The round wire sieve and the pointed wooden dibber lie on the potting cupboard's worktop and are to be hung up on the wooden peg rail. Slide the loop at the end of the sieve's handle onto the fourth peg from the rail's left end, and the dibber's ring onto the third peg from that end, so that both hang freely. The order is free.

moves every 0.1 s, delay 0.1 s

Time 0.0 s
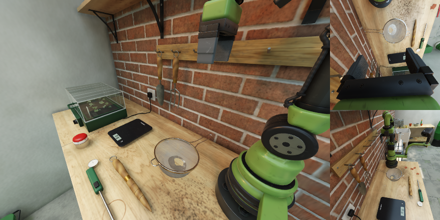C528 R533510334500600500431500427094

hold
R500504503501498498500
R501511508502496496500
R501523515502489491500
R501537521503482487500
R501550523502473484500
R500561523502467483468
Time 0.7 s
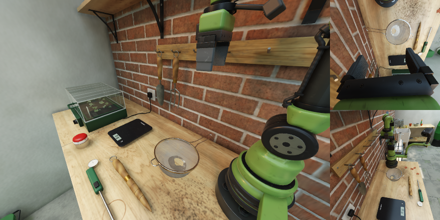C528 R533515338507600502438506422094

R501568521500462484500
R502573518498460485500
R504575516497459487500
R507576514495458488500
R509575513494458490500
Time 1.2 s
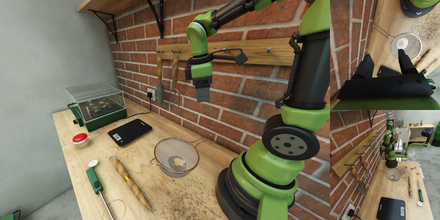C528 R534541346525596510483515403062

R510574511493457491500
R510570509493459493500
R508564505493461495500
R506554502493468497500
R503543499494476499500
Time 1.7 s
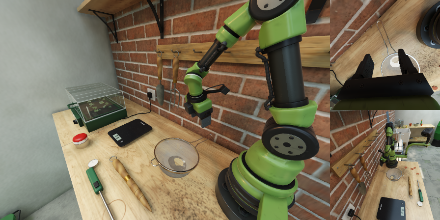C528 R537569350530594517537505407062

R502530498496485500500
R501520499497492501500
R501511499
R500506500
hold
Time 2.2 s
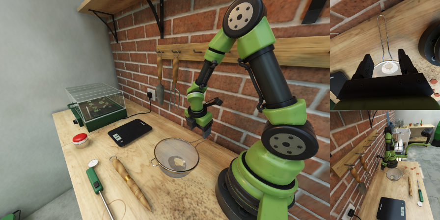C528 R538581350527595518557500418062

hold
hold
R500501500
R501508501
R503516502
R504525503
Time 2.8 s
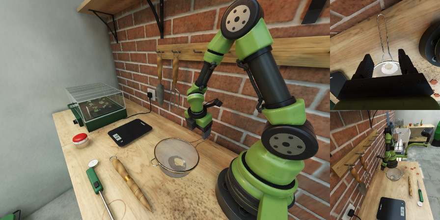C528 R538582350526595518557500418062

R505531503
R505534503
R504534502500501501500
R504531502
R503526501
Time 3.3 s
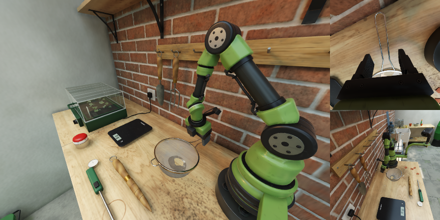C528 R540593351527595518557500418062

R502519501
R501512501
R501507501
hold
hold
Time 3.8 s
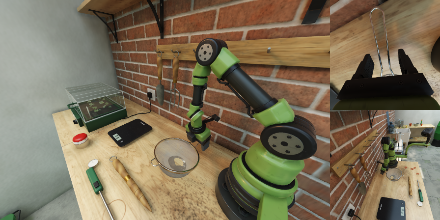C528 R541600352526595518556500417062

R500500500500500500460
R500500500500500500460
R500500500500500500460
R500500500500500500469
hold
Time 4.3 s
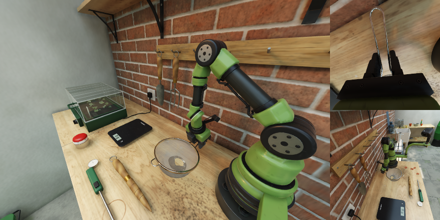C528 R541601352526595518556500417026

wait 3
R499491500500499499500
R498481501501499498500
R494466501503497496500
R490456500506494493500
R487447500508489488500
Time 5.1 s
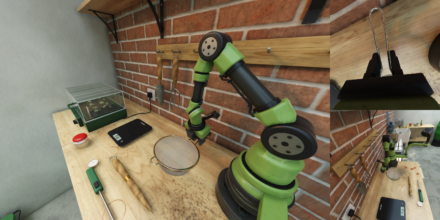C528 R540595352528594520558500418026

R485443500510483482500
R486441502512480477500
R488441505514479473500
R490440508517480472500
R491438511519482472500
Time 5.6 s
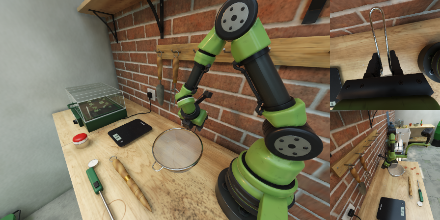C528 R535573353544580542574494433026

R491435512522484472500
R491432511525487473500
R492428507528490475500
R494425501531494477500
R498424493533498480500
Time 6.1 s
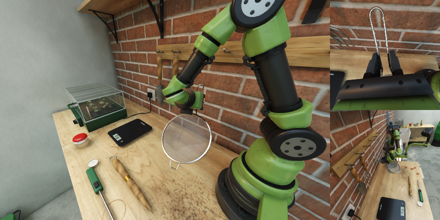C528 R532548357556545570582484445026

R502426486534502483500
R508435479532505488500
R514446475529508492500
R517462478523508496500
R518476483517508499500
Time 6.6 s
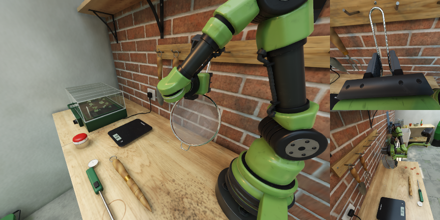C528 R535523351564503577577492436026

R514487491
R510494496
R506497499
R503499500501501500500
hold
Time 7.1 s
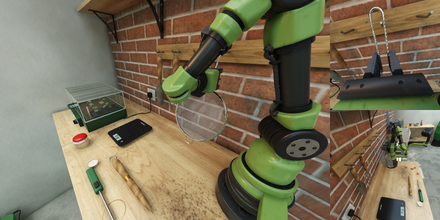C528 R539519347568494573573500432026

hold
hold
R507502506502500498500
R513504512504500496500
R521507519507500494500
R524509523508500494500
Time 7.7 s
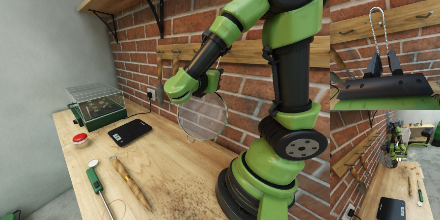C528 R541519349569492572572500431026

R524511523508500493500
R521512521507500494500
R518512518505500494500
R515511516505500495500
R511509512
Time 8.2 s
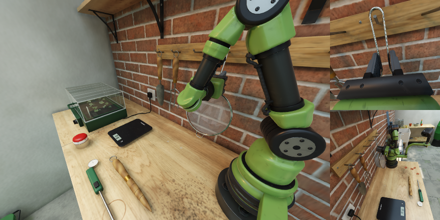C528 R549523357567478571572501431026

R508507509503500498500
hold
hold
R501501501500500499500
R500500500
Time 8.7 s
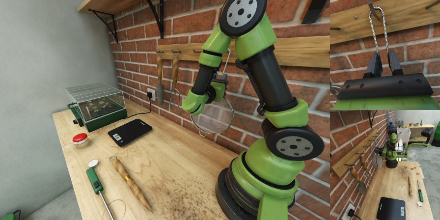C528 R552526360567474570572501431026

hold
hold
R500500500500500500536
hold
hold
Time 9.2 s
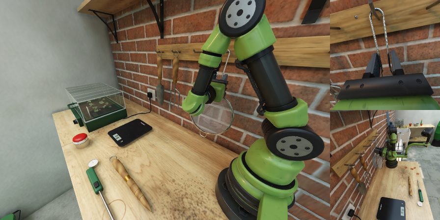C528 R552526360567473570572500431050

hold
R499500499
R493501493499500500500
R484502486497500500500
R470508479489500498500
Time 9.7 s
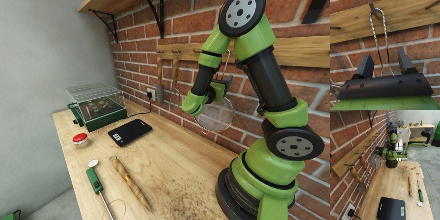C528 R551526359567474570572500431062

R458515475480500497500
R449524476470498496500
R445531479463496496500
R443536483459494497500
R442539485457491498500
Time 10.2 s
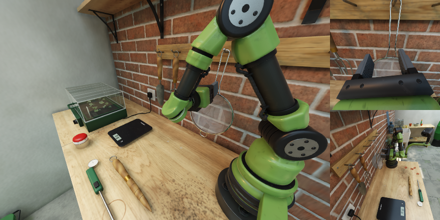C528 R535533351565493576573477436062

R440541486457489499500
R437542486458486500500
R435543485459484502500
R433543484459481503500
R431543482460480505500
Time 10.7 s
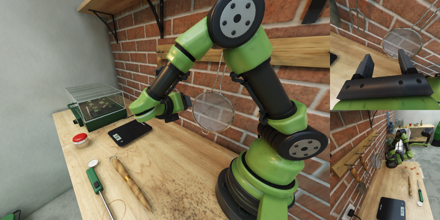C528 R512548346554535577580449468062

R429543480461478506500
R428543479462477507500
R428543478463475508500
R429543477464474510500
R431544477464474511500
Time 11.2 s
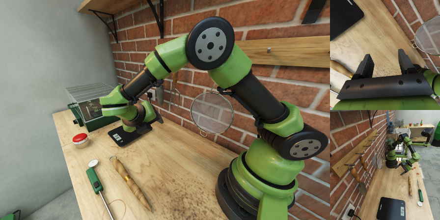C528 R486564338530574561585451518062

R433545477465474512500
R436547478467473513500
R443547481470474514500
R451545485473477514500
R463538489479482512500
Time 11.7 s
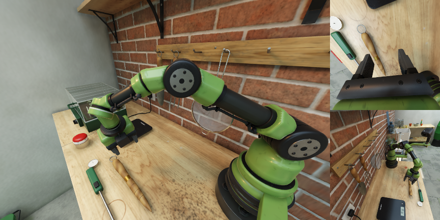C528 R462582329502596528577480561062

R474531494485487509500
R485522497491492506500
R492515499495495504500
hold
hold
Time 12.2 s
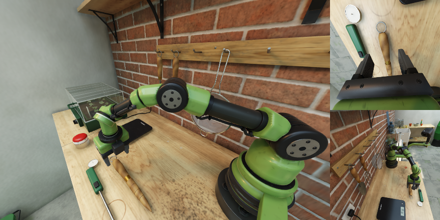C528 R454592327490599511568499574062

hold
hold
hold
hold
R499510501500501500500
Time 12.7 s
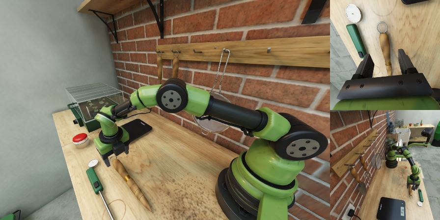C528 R454593327489599510567500574062

R497520502
R496535503500502501500
R495544504
R495544504501501501500
R496538503501501501500
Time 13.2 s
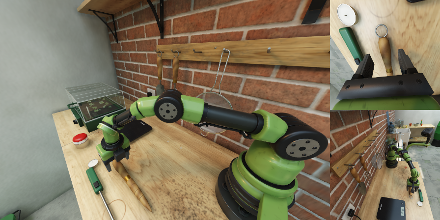C528 R453603328489599510568500573062

R497526502
R499517501
hold
hold
hold
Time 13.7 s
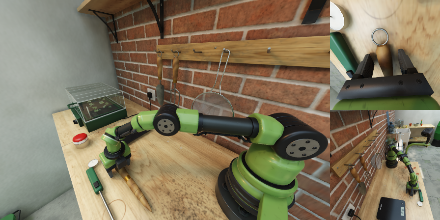C528 R452611329488599511569500572062

R500501500500500500460
R500501500500500500460
R500501500500500500460
R500500500500500500463
hold
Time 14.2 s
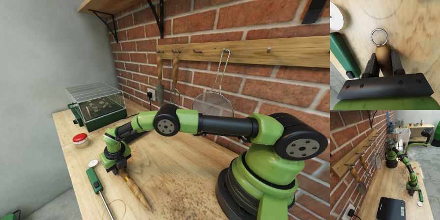C528 R452612329488599511569500572031

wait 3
R501492502501501499500
R504482504502502497500
R511467509506506494500
R519455514510510491500
R528445520516514488500
R535440524520518486500
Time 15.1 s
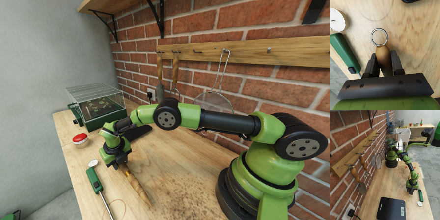C528 R454604331493598516572494569031

R539438527523521486500
R542437528525522487500
R542437528527523490500
R543437528528523492500
R542438528529523494500
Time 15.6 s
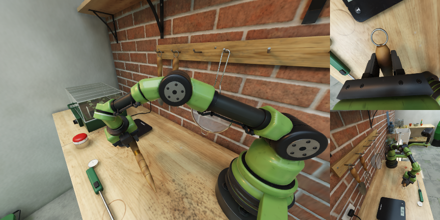C528 R470579341518588545584463540031

R542439528530522495500
R541440527530522497500
R541440526531521499500
R541441525531521501500
R542441525532520502500
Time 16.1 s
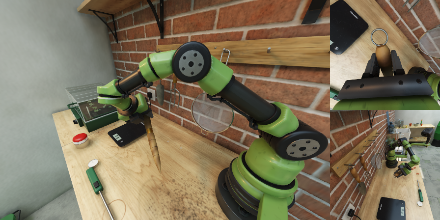C528 R484559351536568564587452502031

R542442524532519503500
R542443523532518503500
R542444521532518504500
R543445520533517505500
R544446520533516505500
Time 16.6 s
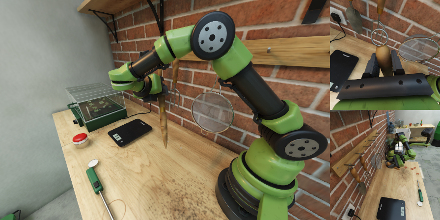C528 R499537360551540576585462463031

R545448519533515505500
R543452518531514505500
R541458516528512504500
R533467514522509503500
R526477511516507502500
